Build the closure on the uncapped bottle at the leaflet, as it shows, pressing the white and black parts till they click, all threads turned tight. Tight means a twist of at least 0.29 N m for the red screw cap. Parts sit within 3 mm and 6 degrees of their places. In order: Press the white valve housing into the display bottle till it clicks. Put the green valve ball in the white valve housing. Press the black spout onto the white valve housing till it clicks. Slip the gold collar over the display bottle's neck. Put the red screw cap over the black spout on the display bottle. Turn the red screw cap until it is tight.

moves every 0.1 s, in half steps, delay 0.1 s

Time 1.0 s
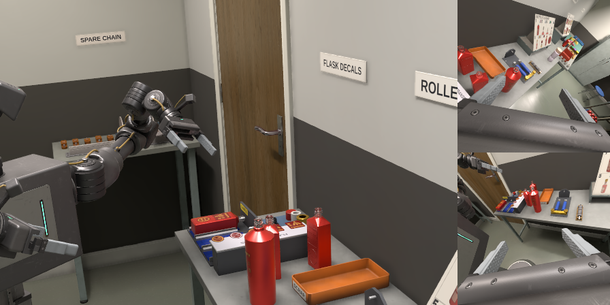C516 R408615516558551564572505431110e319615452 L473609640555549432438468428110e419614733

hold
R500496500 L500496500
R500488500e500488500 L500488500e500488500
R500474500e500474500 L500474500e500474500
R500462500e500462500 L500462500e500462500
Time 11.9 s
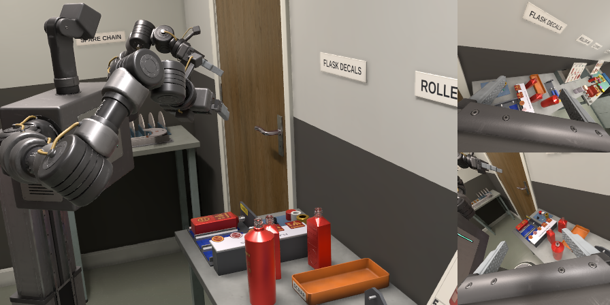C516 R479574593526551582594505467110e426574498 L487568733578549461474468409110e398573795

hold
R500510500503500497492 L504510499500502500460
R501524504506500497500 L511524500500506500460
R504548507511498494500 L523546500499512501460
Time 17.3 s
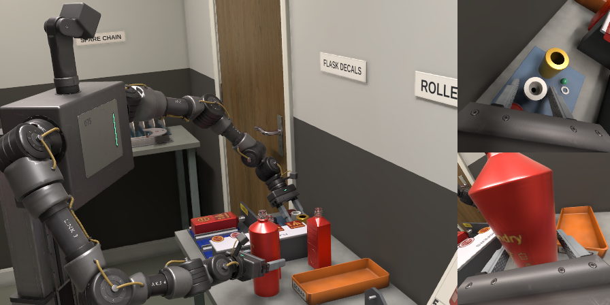C516 R518689633571521567569500427083e418664549 L550709738542577451424500435054e474609768

L500500500500500500460
hold
R500500500500500500493
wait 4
L497486500
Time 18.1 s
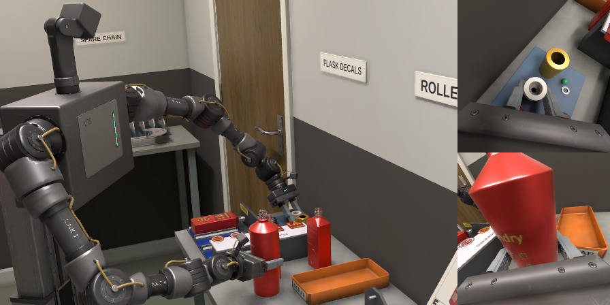C516 R518689633571521567569500427077e418664549 L550709738542577451424500435035e474609768

L494470503
L489442503
R499500499 L482420496
L473412473
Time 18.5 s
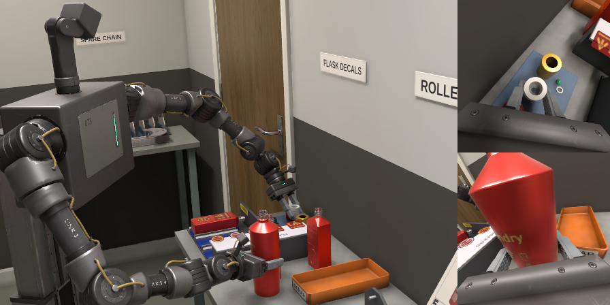C516 R518689633571521567569500427077e418664549 L548700738542577451424500435035e472604771

L463416447
L458428423
L455442409
L454454404
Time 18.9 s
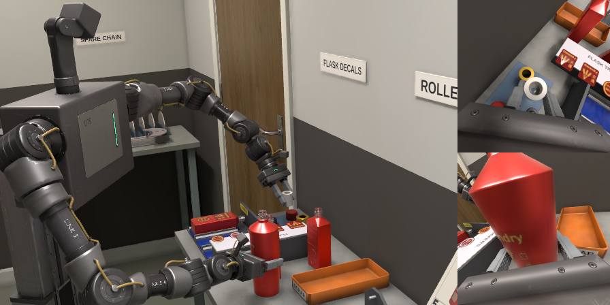C516 R517689633571521567569500427077e418664549 L542686729542577451424500435035e465593779

L454454404e501482501
L452454403
L455454403
L454454402
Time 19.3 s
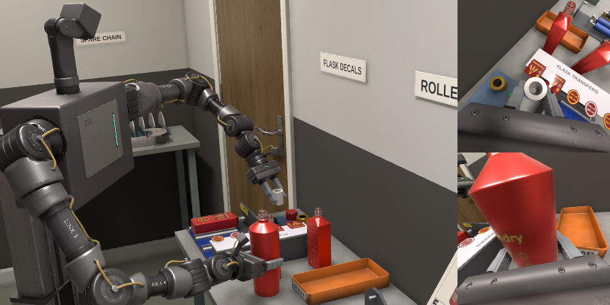C516 R517689633571521567569500427077e418664549 L531675707542577451424500435035e464590780

L454456404
L454456404500502500500
L452454403e550482460
L455454403
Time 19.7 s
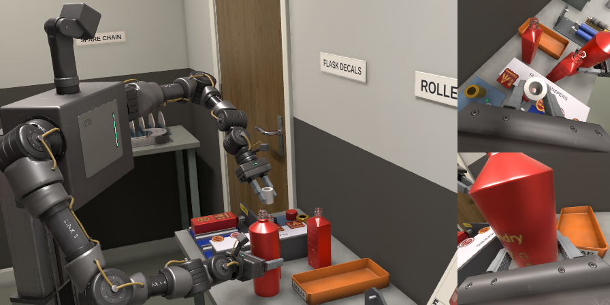C516 R517689633571520567569500427077e418664549 L521665687542577451424500435035e470589776

L455454403
L456454402
L459454401e578456403
L465456399
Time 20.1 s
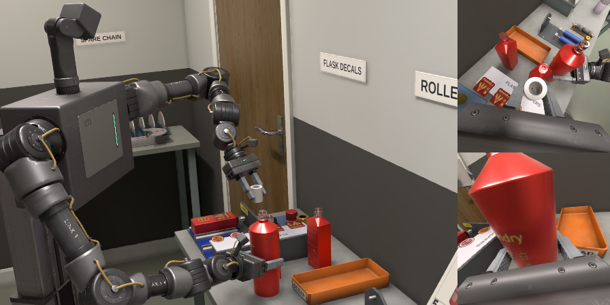C516 R517689633571520567569500427077e418664549 L512656666542577451424500436035e483584763

L470456399
L479458401
L486464411
L495476439
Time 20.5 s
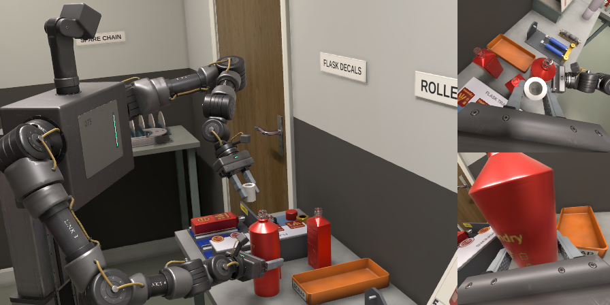C516 R518689633571520567569500427077e418664549 L506647646542577451423500436035e498572738

L498486465e509472453
L500492486
L500496494
hold
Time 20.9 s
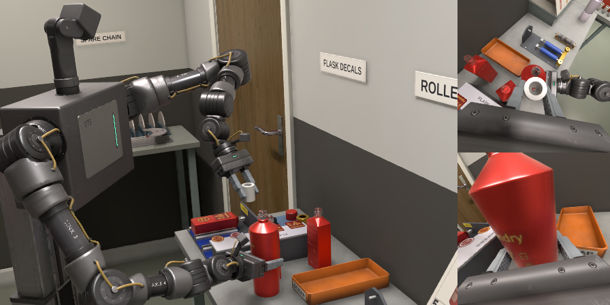C516 R517689633571520567569500427077e418664549 L506644639541577451424500436035e501566725

hold
hold
hold
hold
hold
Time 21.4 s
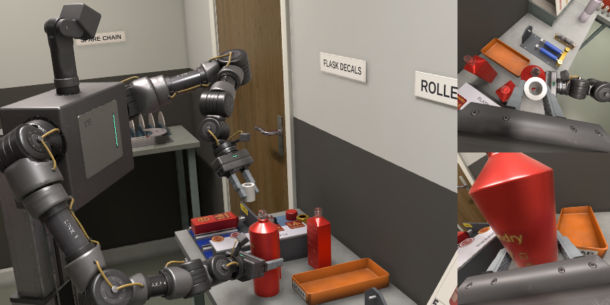C516 R517689633571520567569500427077e418664549 L506644638541577451424500436035e501566725

hold
L511500486
L521500470500502500500
L526504461
L528506460
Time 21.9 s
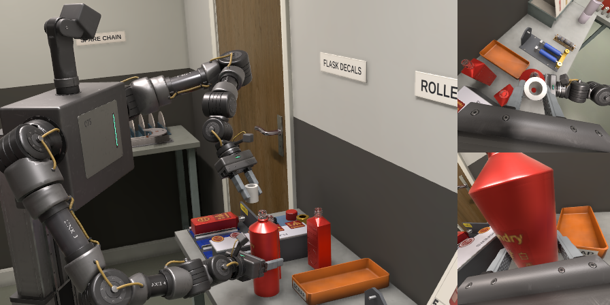C516 R517689633571520567569500427077e418664549 L509644635541577451423500436035e502566723

L526508467
L519510474
L513512484
L507514490
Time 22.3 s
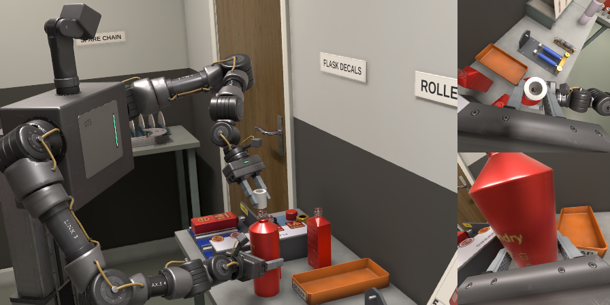C516 R518689633571520567569500427077e418664549 L514646628541577451423500436035e503569718

L503522494
L501530499
L500532500
L499528501
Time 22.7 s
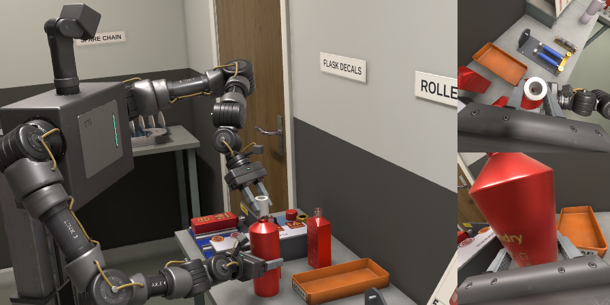C516 R517689633571520567569500427077e418664549 L515651627541577451423500436035e504573717

L499526501
L499524501
L499534501
L500542503e500522497
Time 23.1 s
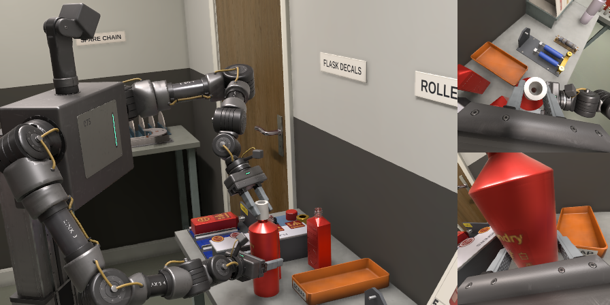C516 R517689632571520567569500427077e418664549 L514653627542575450423500436035e505577718

L503544503
hold
hold
L504522501
L504504501504502504517
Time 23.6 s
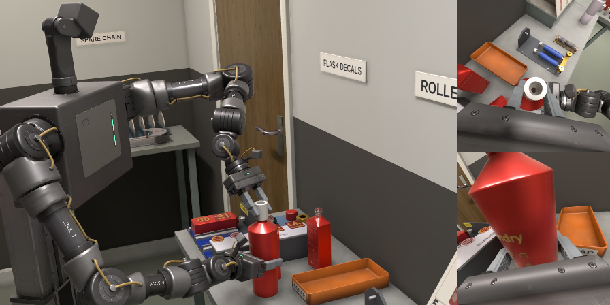C516 R517689632571521567569500427077e418664549 L514654627542575450423500436035e505577718

L504500501
L503498500500500500500
hold
L496496501
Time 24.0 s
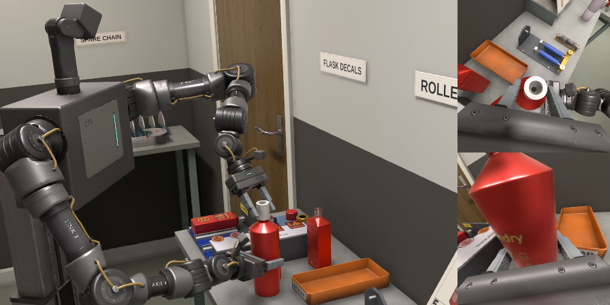C516 R518689633571520567569500427077e418664549 L515654627541577451423500436052e505576717

L493492507500498500500
L492484517500494500500
L485474538501488501500
L481470560503480503481
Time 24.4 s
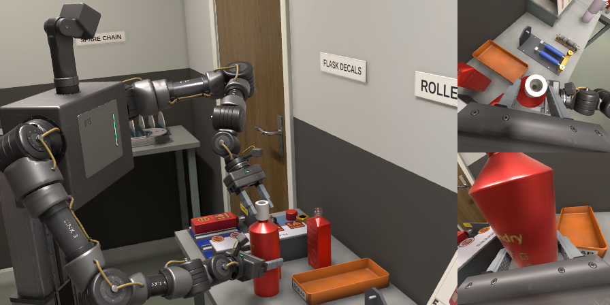C516 R517689633571520567569500427077e418664549 L514652629542577451424500435052e504574718

L494484584501476504500
L514502600501474504500e482490564
L528518609501472504500e478506579
L534526608503472503500e476514580
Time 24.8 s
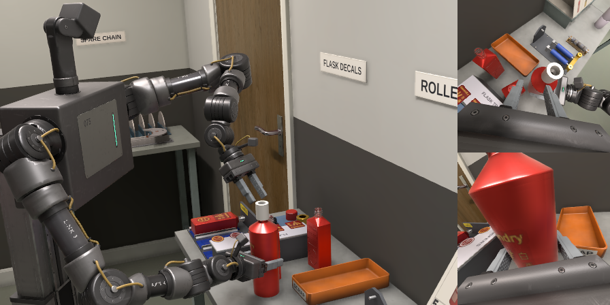C516 R517689632571520567569500427077e418664549 L513649644547578459435499424035e502569726

L535532604503472503500e473524580
L534534600503472503500e468528578
L535538596501472504500e470530571
L535544596503474503500e467528565
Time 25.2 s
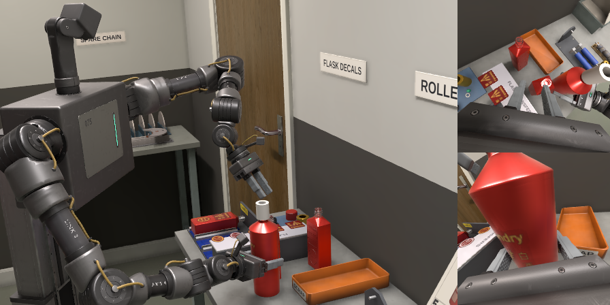C516 R518689633571520567569500427077e418664549 L520655666552580470452498412033e496573743

L537552594501474501500
L538554590501474501500
L538556587500476503500
L538560584501476504500
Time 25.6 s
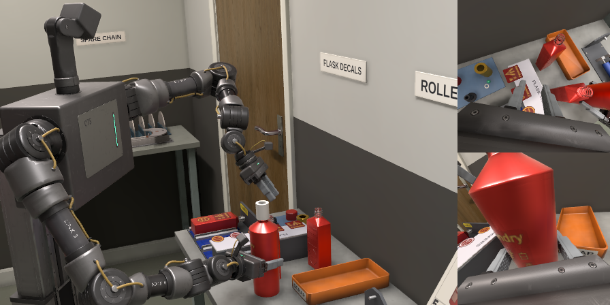C516 R517689633571520567569500427077e418664549 L527665686555581481469499405033e489580756

L536564583503476503500
L536564580501476501500e482528519
L536564580501476501500e487524516
L536562580501476501500e492522509
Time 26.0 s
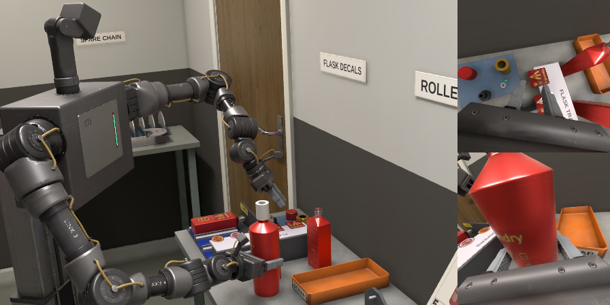C516 R517689633571520567569500427077e418664549 L534677701556583490484499401033e484587763

L532558573500476503500e494526503
L528552563500480503500e499522499
L519536544501486501500e501518496
L513522527503492500500
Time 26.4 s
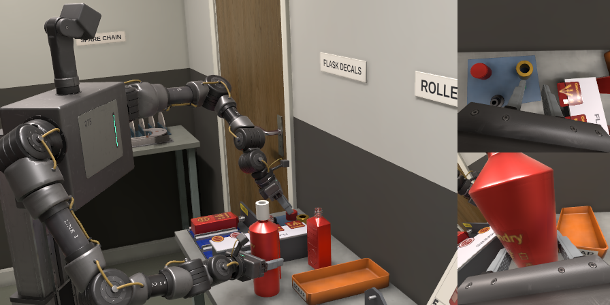C516 R518689633571520567569500427077e418664549 L542691719555584501503499400033e482592764

L506510511500496500500
L500502503500498500500
L500498500
hold
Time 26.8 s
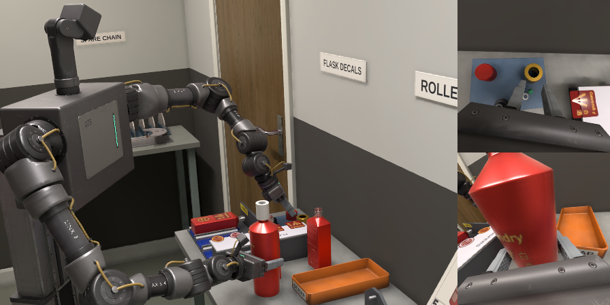C516 R518689633571520567569500427077e418664549 L544694723554584504507500400033e482594764

hold
hold
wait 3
L499510499
L497522497
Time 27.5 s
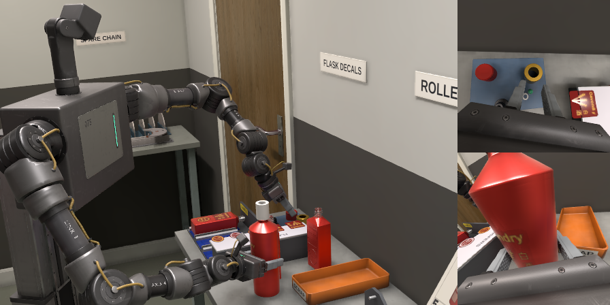C516 R517689633571520567569500427077e418664549 L544694722554584504507500400033e483594763

L496542499
L497556500
L497556500
L499548499
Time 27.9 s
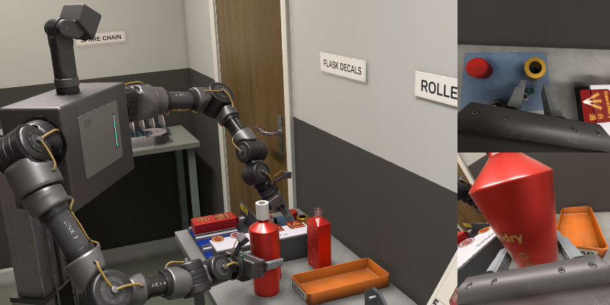C516 R517689633571520567569500427077e418664549 L543703722554584504507500400033e484598761

L499536499e498528493
L499526499e494526497
L499512501
L500504500
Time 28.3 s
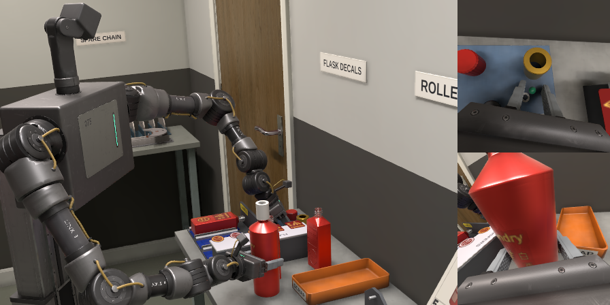C516 R518689633571520567569500427077e418664549 L543710722554584504507500400033e484604759

L500500500
L500500500500500500477
hold
hold
hold
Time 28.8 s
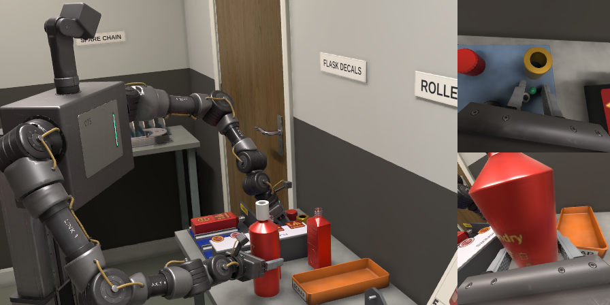C516 R517689633571520567569500427077e418664549 L543710722554584504507500400026e484605759

hold
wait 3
L499488499500502500500
L499472499500506500500
L498448493500512500500
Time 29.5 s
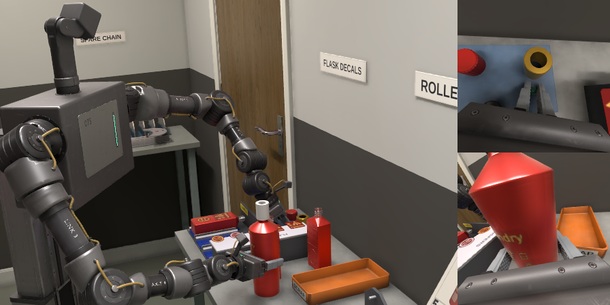C516 R518689633571520567569500427077e418664549 L543709722554584504506500400014e484604759

L497428486500516500500
L493414470500520500500
L488408452500524500500
L481418431499526501500e503458503
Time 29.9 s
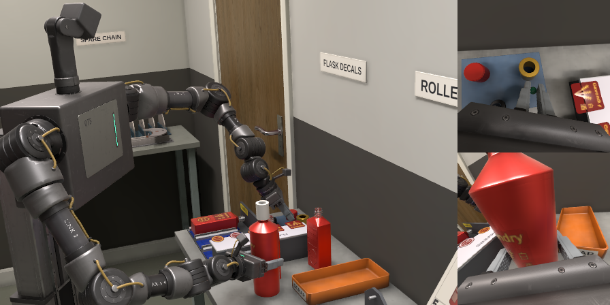C516 R518689633571520567569500427077e418664549 L542696719555584498495500400014e481597765

L476428418499524501500e514464489
L475436414500522500500e522468480
L475436408500524500500
L473440410500524500500
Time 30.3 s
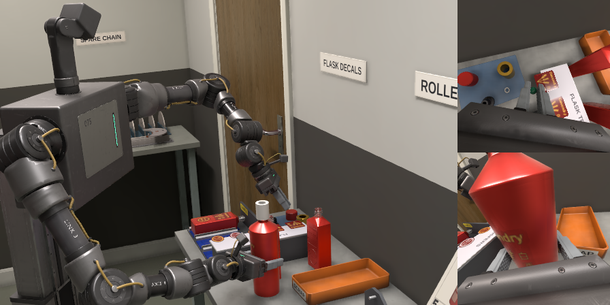C516 R517689633571520567569500427077e418664549 L538680703553584488478500402014e483589764

L472438408500524500500
L473440410501522501500
L473438410501522501500e538460444
L473440410500522500500e533454443
